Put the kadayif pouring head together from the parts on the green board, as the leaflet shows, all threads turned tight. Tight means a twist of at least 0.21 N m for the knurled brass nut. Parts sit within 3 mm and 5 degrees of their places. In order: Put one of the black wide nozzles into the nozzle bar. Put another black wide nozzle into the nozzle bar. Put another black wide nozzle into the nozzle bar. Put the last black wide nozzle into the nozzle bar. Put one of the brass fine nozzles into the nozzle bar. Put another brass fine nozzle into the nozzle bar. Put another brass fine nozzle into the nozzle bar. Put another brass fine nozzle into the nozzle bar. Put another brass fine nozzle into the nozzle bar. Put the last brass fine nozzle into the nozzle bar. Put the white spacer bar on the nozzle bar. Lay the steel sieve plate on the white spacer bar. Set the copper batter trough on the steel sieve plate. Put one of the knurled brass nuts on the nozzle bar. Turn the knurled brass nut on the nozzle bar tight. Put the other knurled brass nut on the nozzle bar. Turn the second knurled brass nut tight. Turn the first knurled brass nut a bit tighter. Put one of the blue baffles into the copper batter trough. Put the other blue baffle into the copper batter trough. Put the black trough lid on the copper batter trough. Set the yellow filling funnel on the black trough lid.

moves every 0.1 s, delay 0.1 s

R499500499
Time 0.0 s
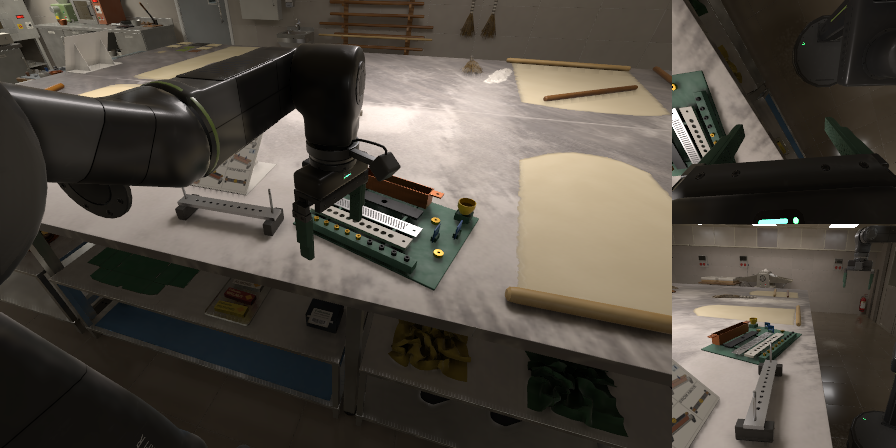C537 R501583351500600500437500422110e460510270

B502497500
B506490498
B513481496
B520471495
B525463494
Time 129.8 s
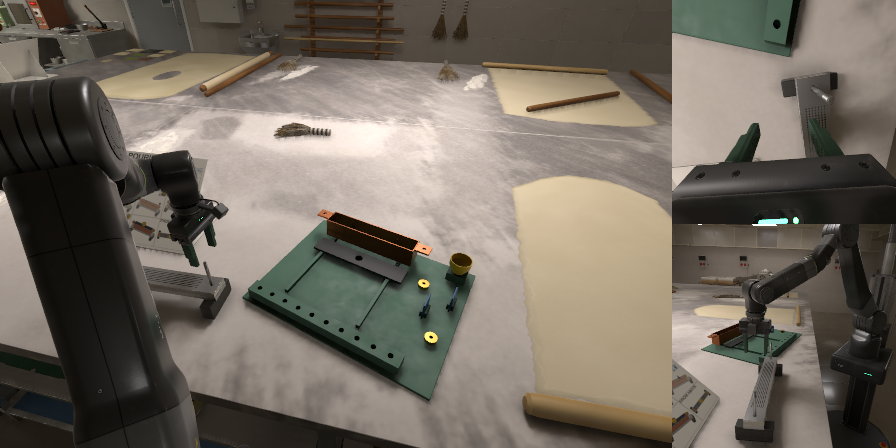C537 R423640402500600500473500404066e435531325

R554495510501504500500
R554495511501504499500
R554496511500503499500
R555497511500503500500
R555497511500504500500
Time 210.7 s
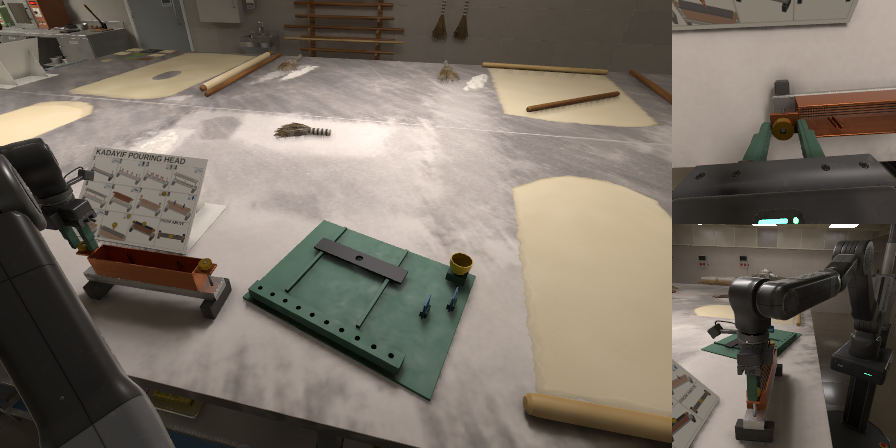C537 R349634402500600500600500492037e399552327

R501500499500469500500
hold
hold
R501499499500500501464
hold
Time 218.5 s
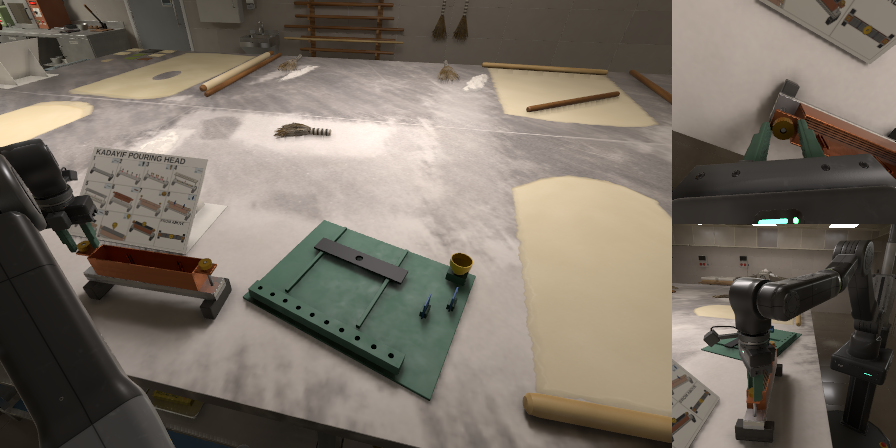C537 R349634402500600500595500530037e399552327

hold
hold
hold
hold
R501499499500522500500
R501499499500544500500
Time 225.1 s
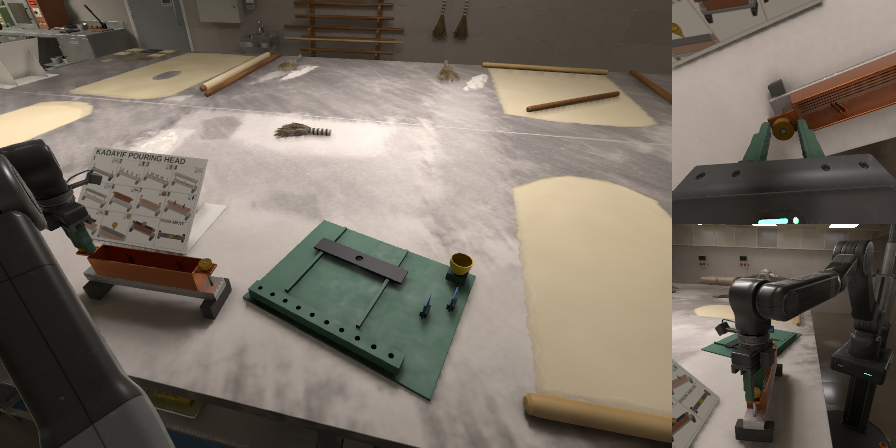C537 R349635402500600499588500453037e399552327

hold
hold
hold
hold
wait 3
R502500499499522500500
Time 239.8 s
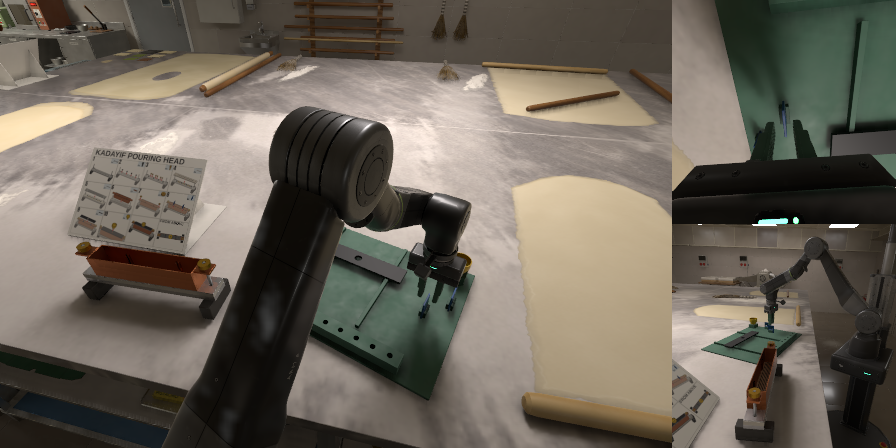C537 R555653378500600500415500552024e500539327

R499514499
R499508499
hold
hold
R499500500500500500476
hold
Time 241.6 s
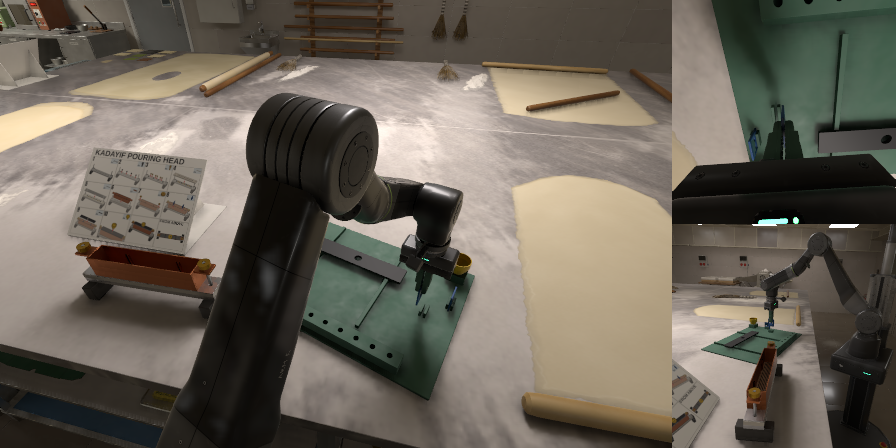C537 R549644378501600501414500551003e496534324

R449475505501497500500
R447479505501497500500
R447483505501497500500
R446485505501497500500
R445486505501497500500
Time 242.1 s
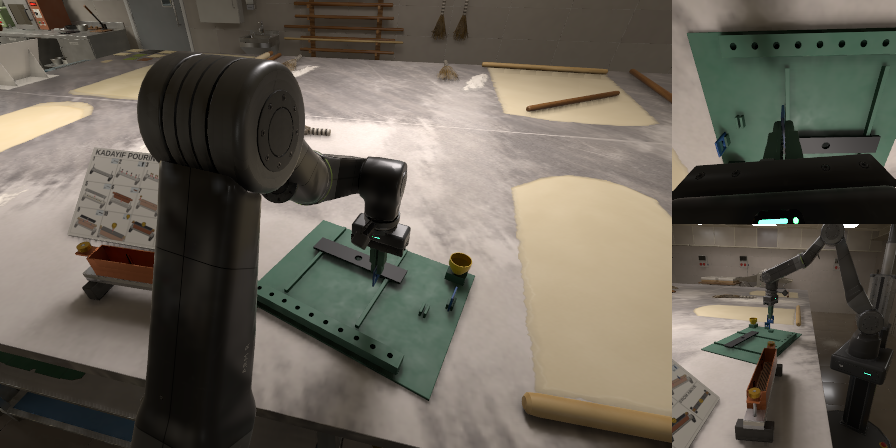C537 R522632381502600502411500546003e479524315

R445487505501497500500
R445489505501497500500
R445490505501497500500
R444491505501497500500
R444492505501497501500
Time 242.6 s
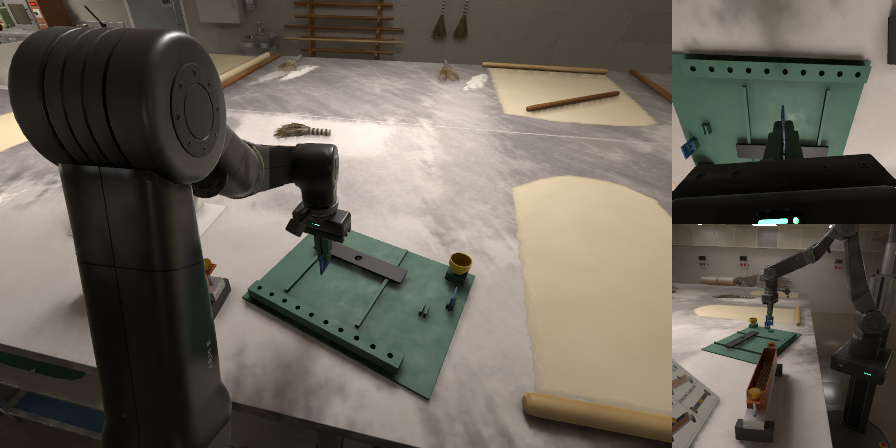C537 R492626384503600504409501541003e465519309

R444493504501497501500
R445493505501497500500
R444493505501497500500
R444494505501497500500
R444495505501497500500
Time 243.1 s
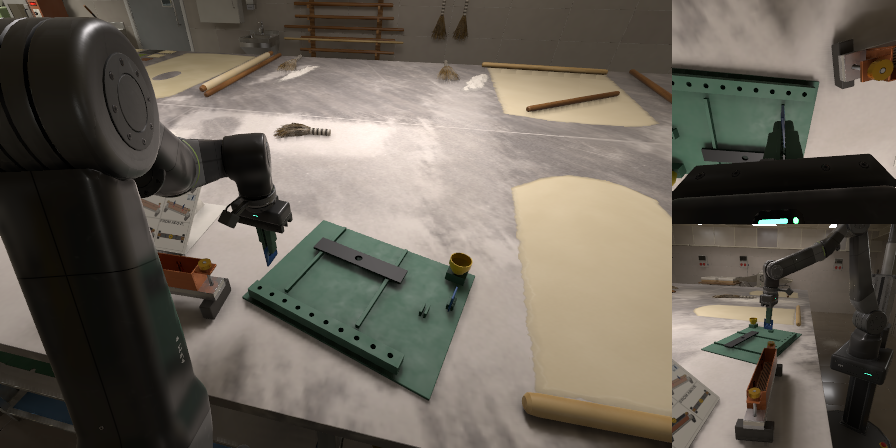C537 R462623387503600506407501536003e455517305

R444496505501497501500
R444496504501497501500
R444496504501497500500
R445497505501497500500
R445498505501497500500
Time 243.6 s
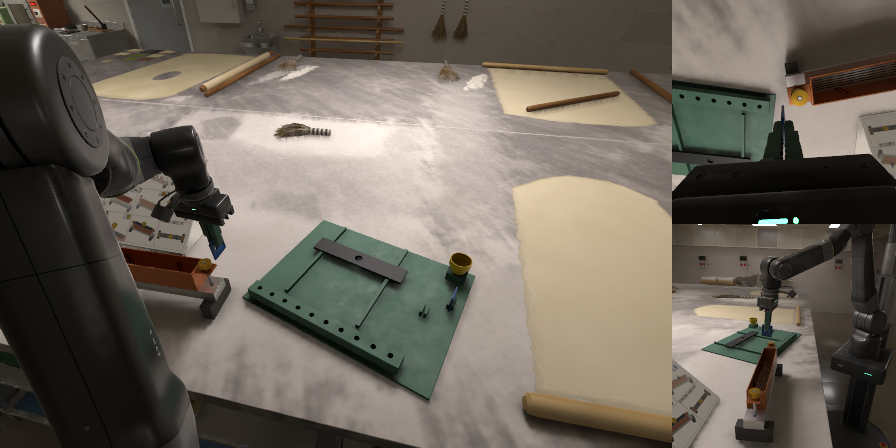C537 R432621391503600508405501530003e444518305

R444499505501497501500
R444499504501497501500
R445499504501497500500
R445500505501497500500
R444502505501497500500
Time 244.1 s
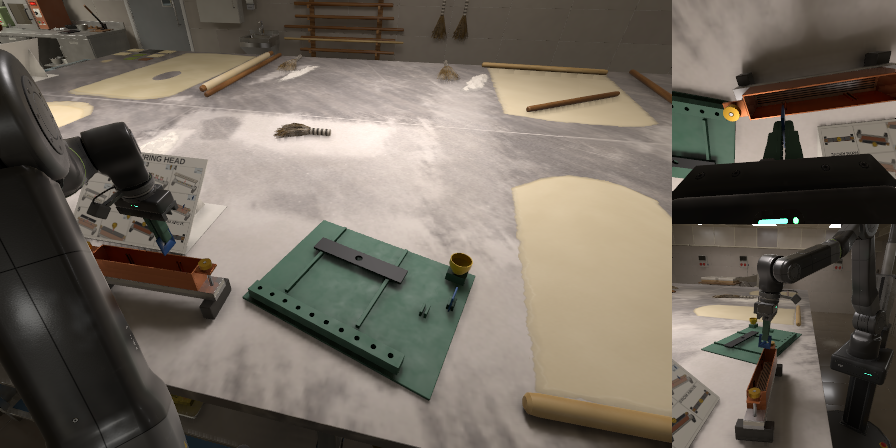C537 R402620394503600509403501525003e432523310

R445503505502497501500
R448504504502497501500
R453505503501498500500
R465508502501498500500
R478509501
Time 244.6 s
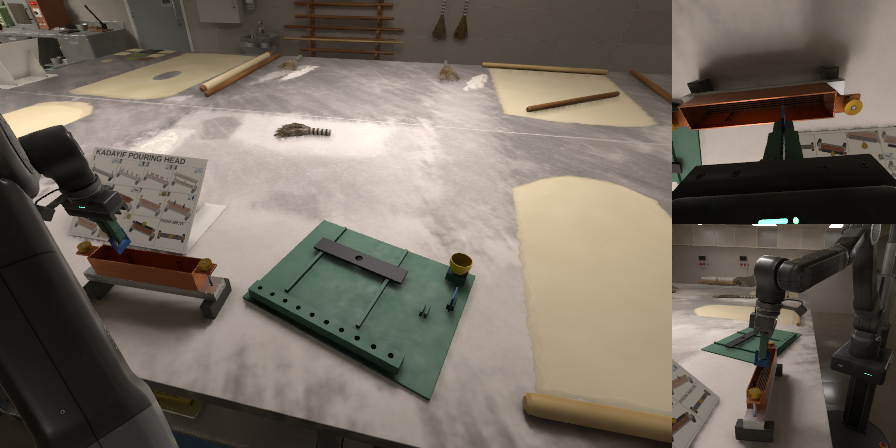C537 R374623397503599511402501521003e417531315

R491504500
R498500500
hold
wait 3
R502499499
R502499498
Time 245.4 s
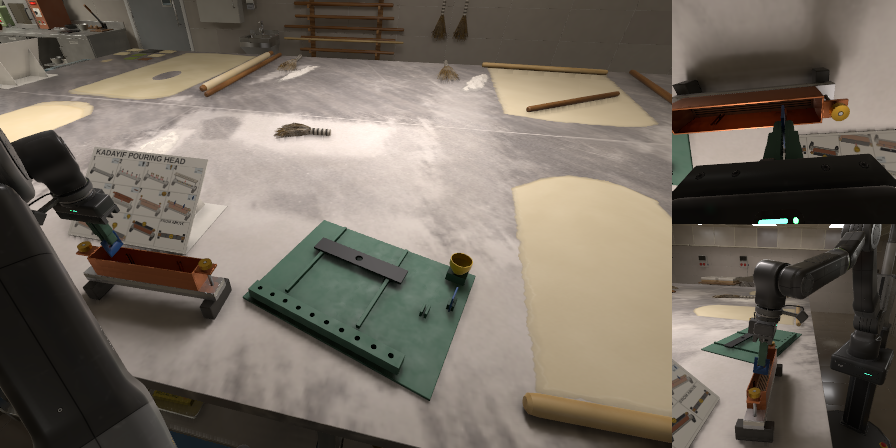C537 R370625397503599512402500520003e413534316

hold
R501499499
hold
hold
R500501499
R500503499
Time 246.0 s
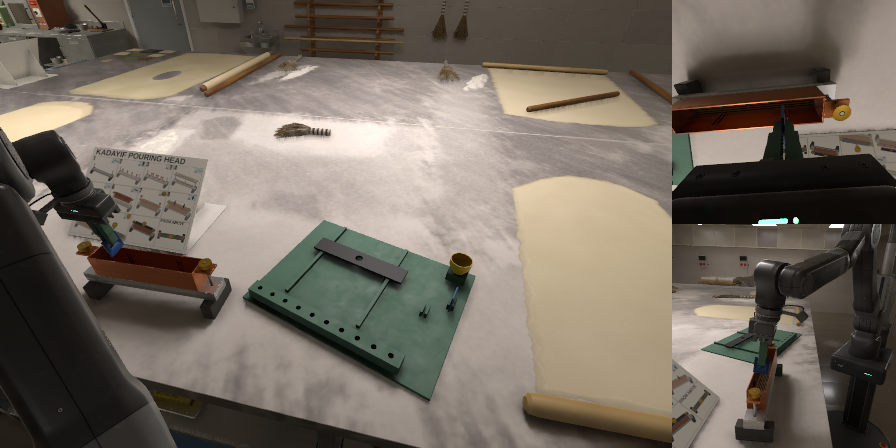C537 R371625397503599512402500520003e414533316

R500504499
R501505499
R501504498
R500503497
R500503497
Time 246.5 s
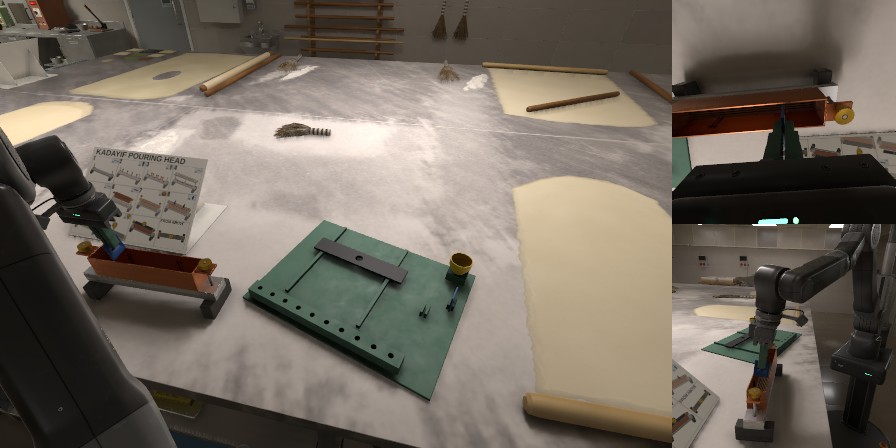C537 R370628397503599512402500520003e413534317

R500504498
R501504500498500501500
R501504500496500501500
R501504501494500501500
R501503501494500501500
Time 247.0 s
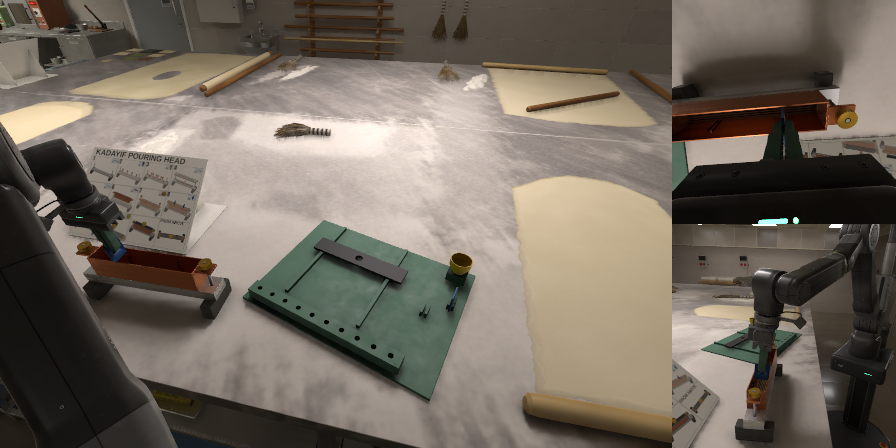C537 R370630397502600508402500520003e413535318

R501504501495500501500
R501504501495500501500
R500504500497500501500
R501504500
hold
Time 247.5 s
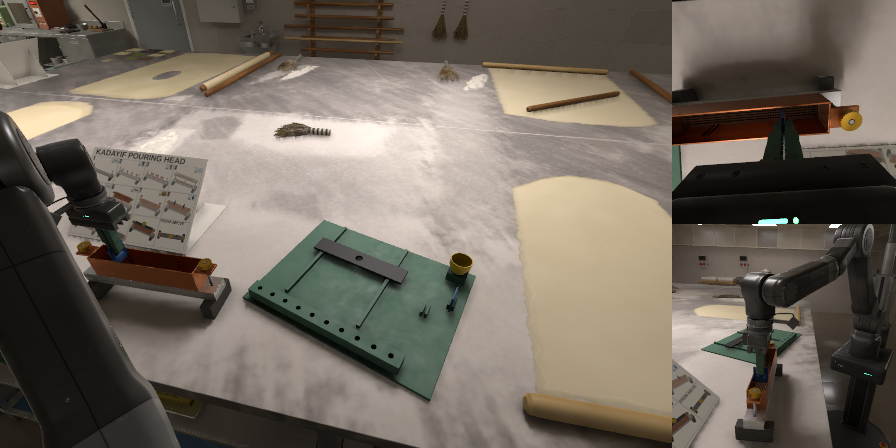C537 R370633398500600500402500520003e412539322

hold
hold
R500513499
R500526499
R500524499
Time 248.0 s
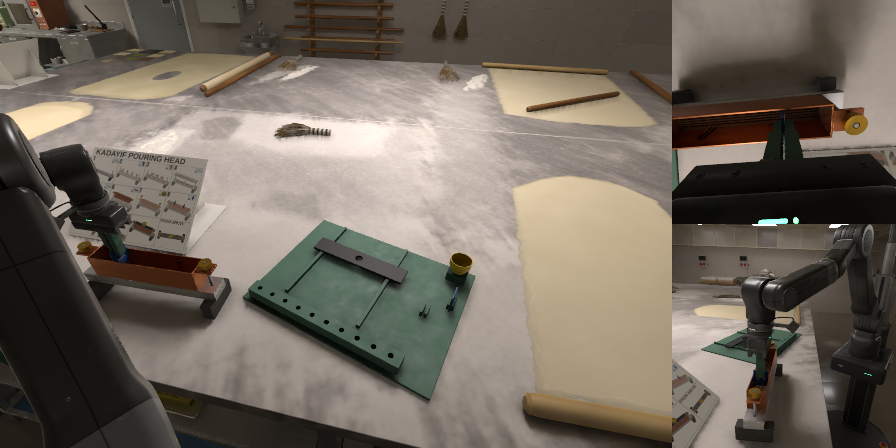C537 R370637398500600500402500520003e411539323

R501512499
hold
R501500499
hold
hold
R501500499500500500515
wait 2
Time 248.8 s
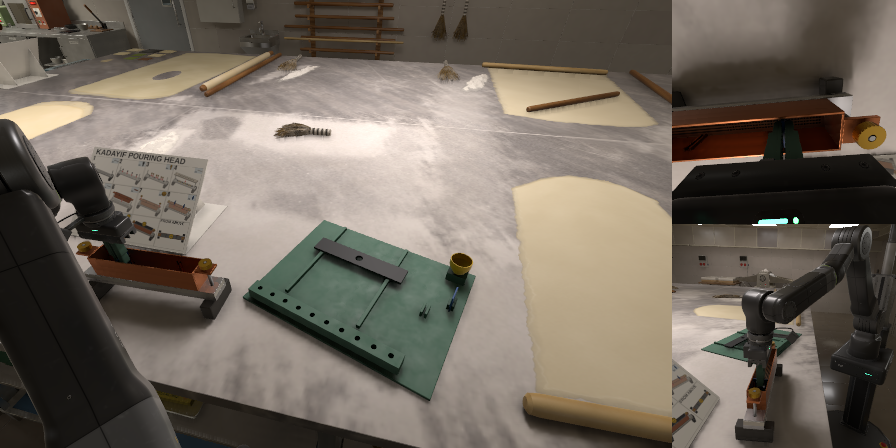C537 R371642398500600500402500520003e410542325

hold
R500499499
hold
R500494499
R500486499
R500475499
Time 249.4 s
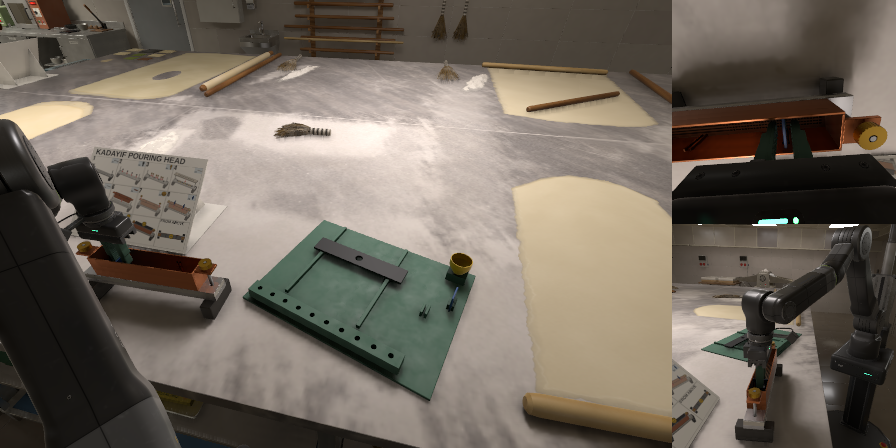C537 R371642398500600500402500520018e410541325

R501465499
R508466498500500500506
R522476497
R537488497500502500500
R549496496500503500500
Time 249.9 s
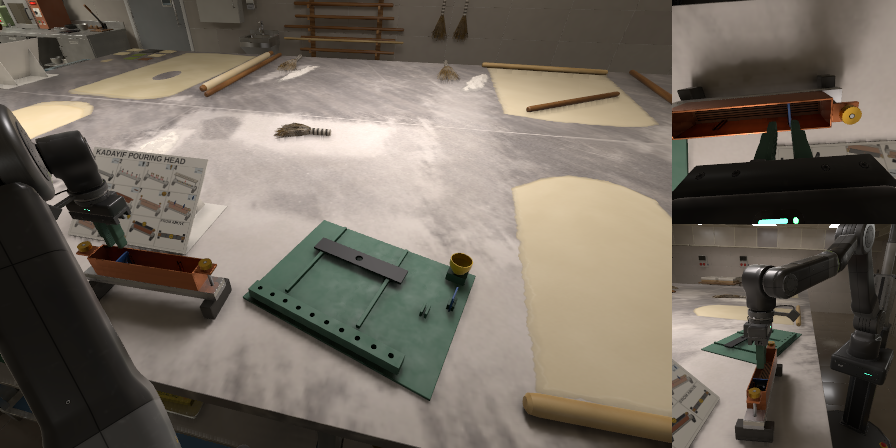C537 R375627397500600500402500520018e415535320

R555500495500503500500
R557501495
R557502495500502499500
R556503495500503499500
R556503495500503500500
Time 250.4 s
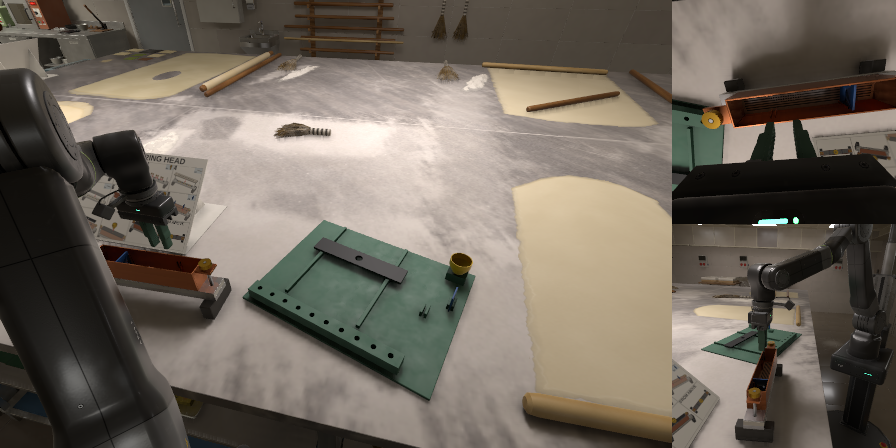C537 R403627395500600500403500524024e430527317

R556504495500503500500
R556504495500503499500
R556505495500503499500
R556504495500503500500
R556505495500503500500
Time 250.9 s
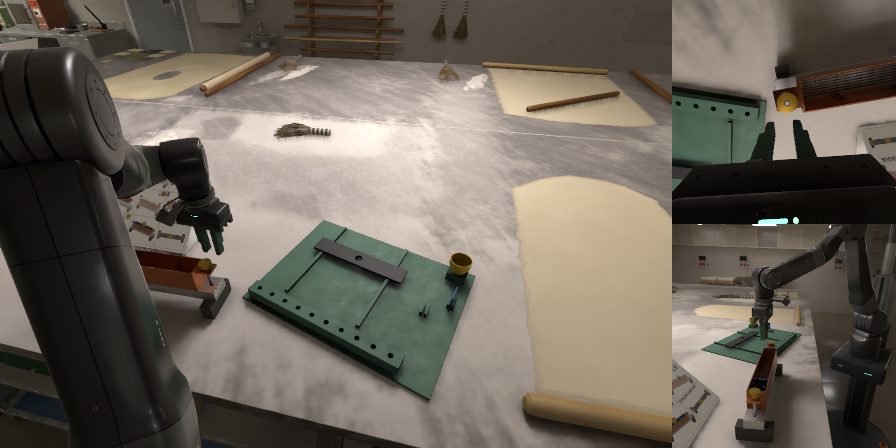C537 R433630393500600500404500530024e443523315

R556505495500503499500
R555505494500503499500
R555505495500503499500
R556506495500503499500
R555506494500503499500
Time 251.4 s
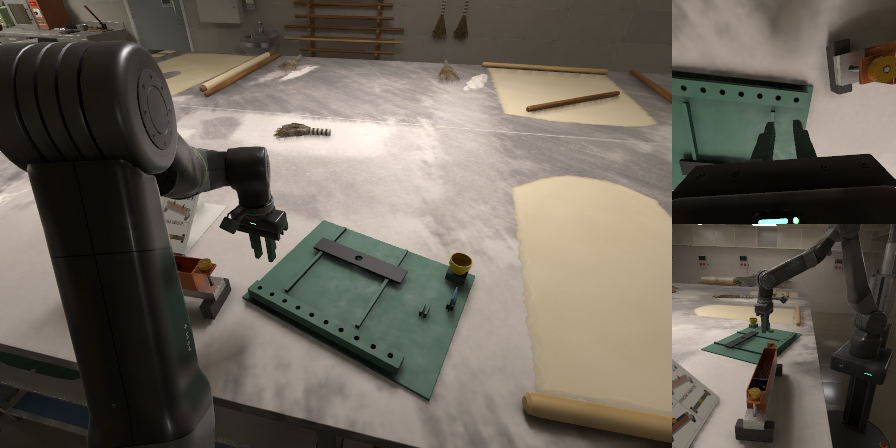C537 R464633391500600500406500535024e454522315

R555506494
R555506495500502500500
R555507496500503500500
R555507495500503499500
R555507495501503499500
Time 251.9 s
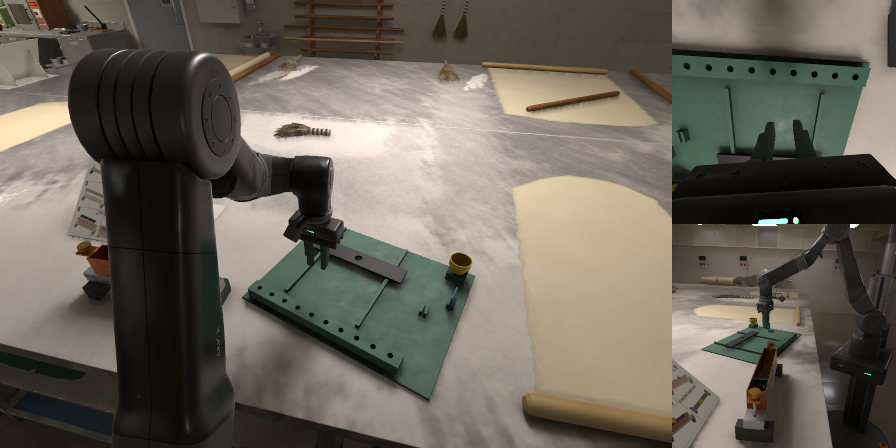C537 R494637389499600499408499539024e467524319

R555507495501503499500
R555507495500503499500
R555508495500503500500
R555508496500503500500
R555508495500503499500
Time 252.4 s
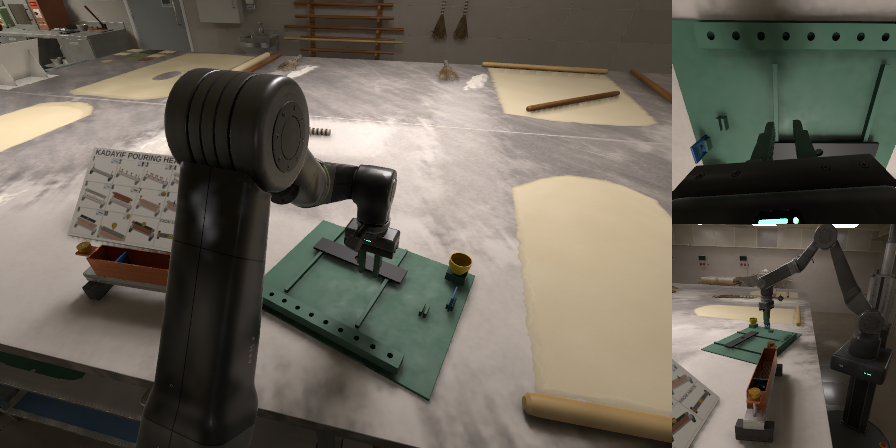C537 R524641386499600500410499544024e481529323

R554508495500503499500
R554508495500503499500
R555509496500503499500
R553509496500503499500
R550510496
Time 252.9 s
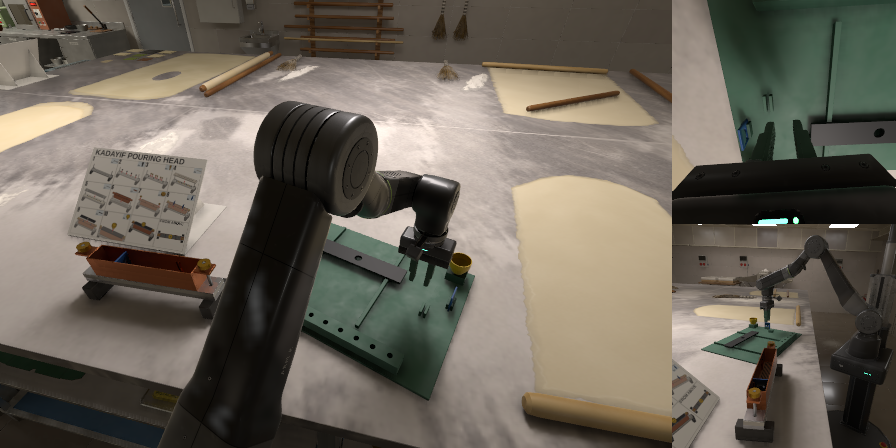C537 R554646384500600500413500549024e498539328

R541509496500502500500
R529508497
R516505498501501499500
R505502499
hold
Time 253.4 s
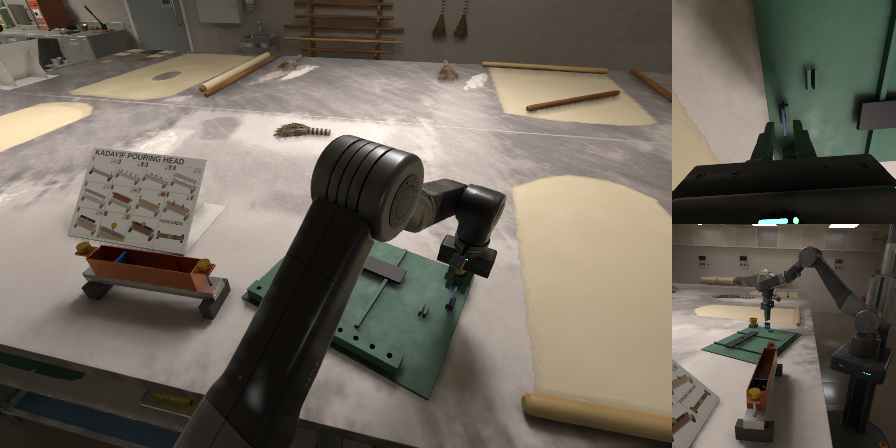C537 R573651382500600500415500552024e510548330

hold
R499500500
hold
hold
R498499500
hold
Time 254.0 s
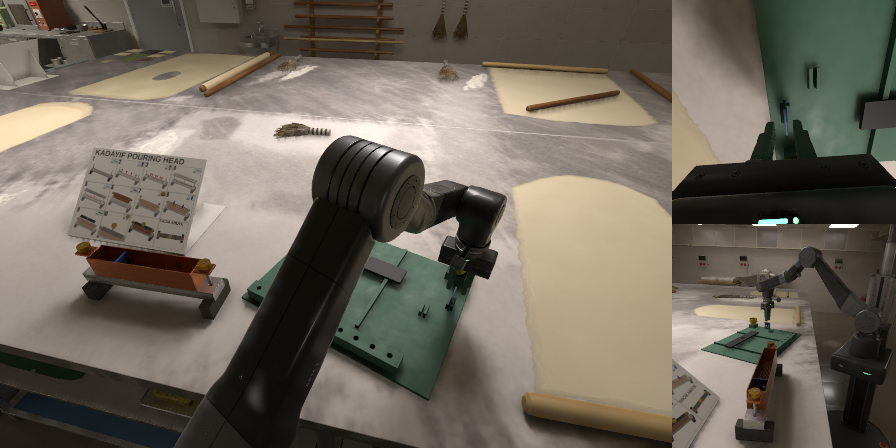C537 R574651383500600500415500552024e510548330

R498500500
hold
hold
R498505500
R498511500
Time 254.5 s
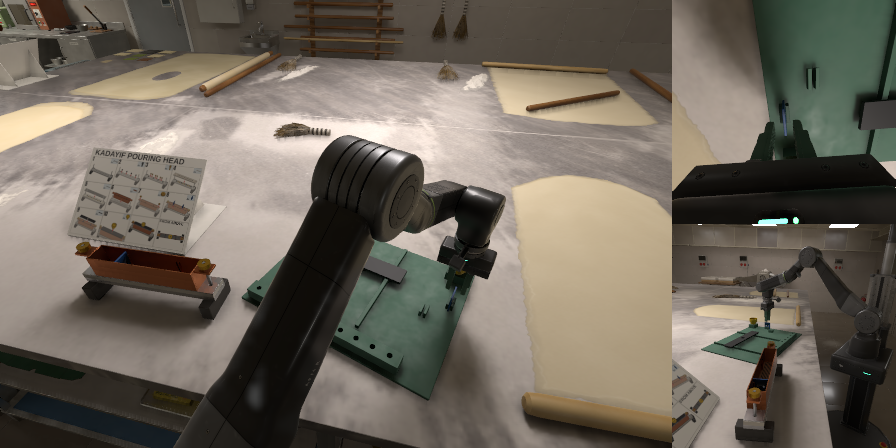C537 R573651383500600500415500552024e510548330

R498515499
R499514499
R499508500500500500500
hold
hold
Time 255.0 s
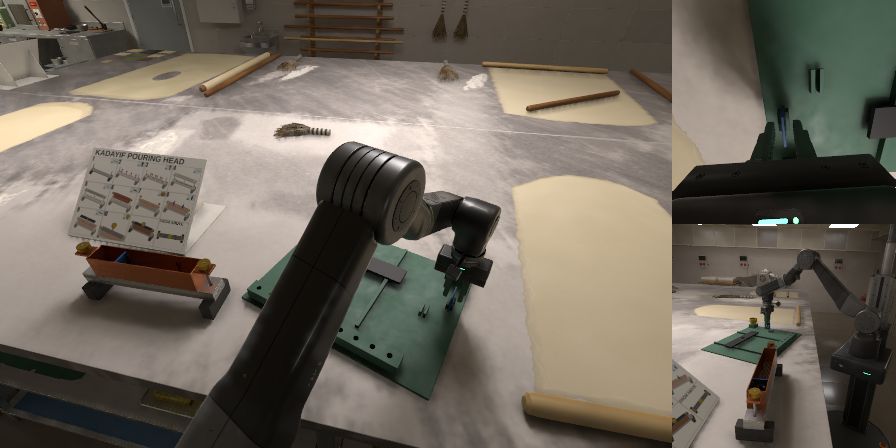C537 R573658383500600500415500552024e511551332

R499499499500500500476
hold
hold
hold
hold
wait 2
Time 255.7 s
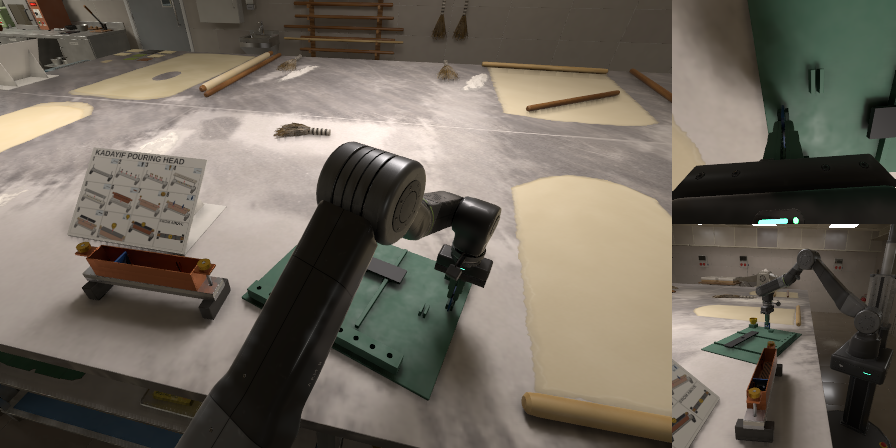C537 R573658383500600500415500552003e511551332

hold
R499491500
R498481500
R492471500
R482466500500499500500
R468467501501498499500
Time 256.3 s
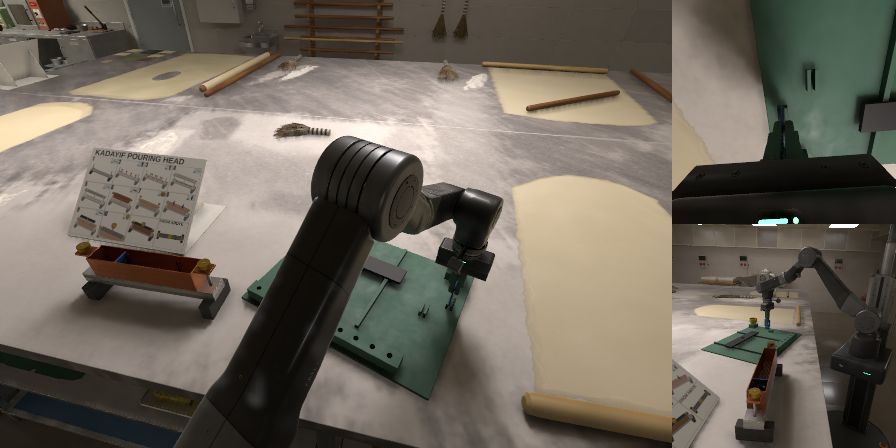C537 R572651383500600500415500552003e509547330

R456471501501497499500
R449476501501497500500
R447480502500497500500
R447483502500497500500
R446484502501496500500
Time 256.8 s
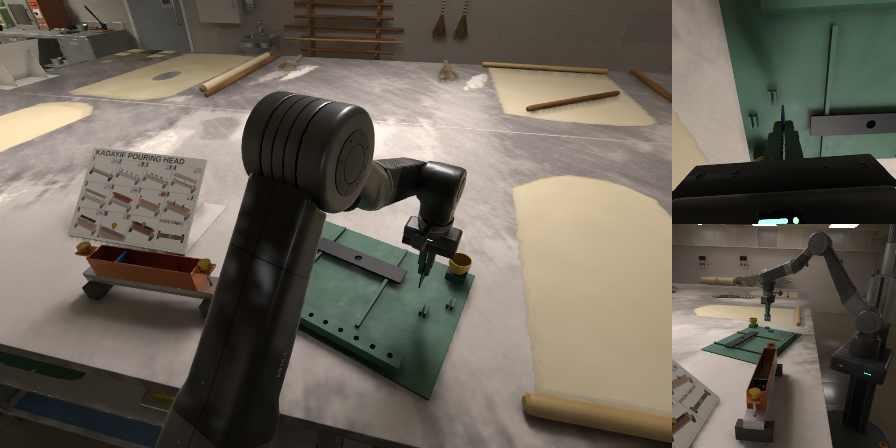C537 R549636384501600502412500548003e493533323

R446486501501496500500
R445487501501497500500
R445487502501497500500
R446488502501497500500
R446489501501497500500
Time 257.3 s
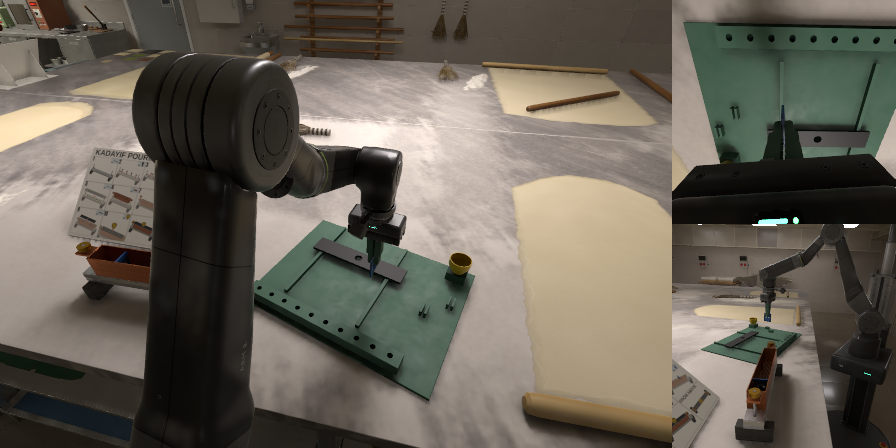C537 R520629385502600503409501542003e476523315

R445490501501497500500
R445490502501497500500
R445491502501497500500
R445491501501496500500
R445492501501496501500
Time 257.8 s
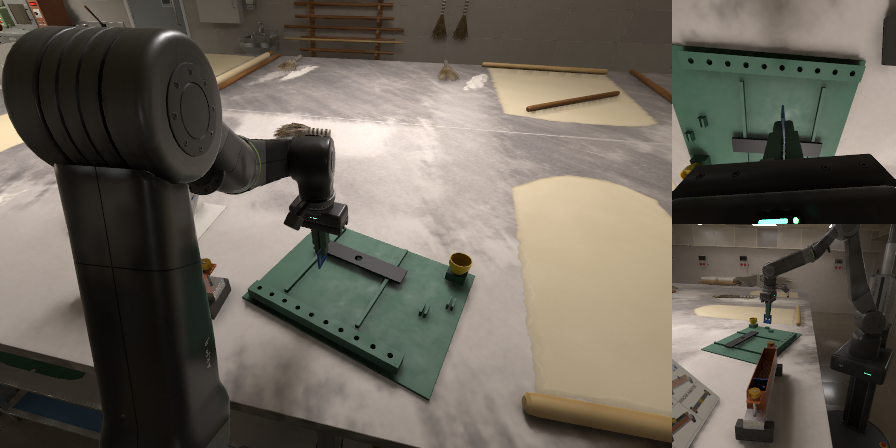C537 R491624387503600505407501537003e463518308

R445492502501497501500
R445493502501497500500
R444494501501497500500
R444495501501497500500
R445495501501497501500
